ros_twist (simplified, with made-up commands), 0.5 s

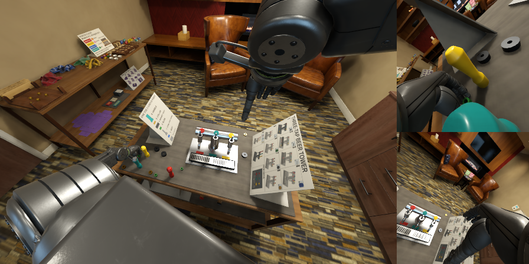R 408 56 569, 0 0 -100, 100 0 0, 81, tips 13 -10 103, 18 89 104, 3 90 105, -11 90 102, -24 88 86. L 303 585 22, -1 0 -100, -93 -37 1, 11, tips 13 -24 105, 21 -47 106, 6 -48 106, -8 -34 55, -18 -33 50. Base. Camera 119 41 774, 56 32 -77, 49 -87 0

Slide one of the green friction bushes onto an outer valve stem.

right_twist: {linear: {x: 0.000, y: 0.000, z: 0.000}, angular: {x: 0.00, y: 0.00, z: 0.00}}
right_gripper: {position: 0.081}
right_thumb: {thumb_x: 0.000, thumb_y: 0.000, thumb_z: 0.000}
right_index: {index_x: 0.000, index_y: 0.000, index_z: 0.000}
right_middle: {middle_x: 0.000, middle_y: 0.000, middle_z: 0.000}
right_ring: {ring_x: 0.000, ring_y: 0.000, ring_z: 0.000}
right_little: {little_x: 0.000, little_y: 0.000, little_z: 0.000}
left_twist: {linear: {x: 0.011, y: 0.012, z: 0.075}, angular: {x: 0.03, y: -0.05, z: -0.04}}
left_gripper: {position: 0.000}
left_thumb: {thumb_x: 0.001, thumb_y: -0.013, thumb_z: -0.004}
left_index: {index_x: -0.003, index_y: 0.006, index_z: -0.003}
left_middle: {middle_x: -0.001, middle_y: 0.005, middle_z: -0.002}
left_ring: {ring_x: 0.000, ring_y: 0.000, ring_z: -0.009}
left_little: {little_x: 0.001, little_y: 0.000, little_z: -0.004}
cmd_vel: {linear: {x: 0.000, y: 0.000}, angular: {z: 0.000}}
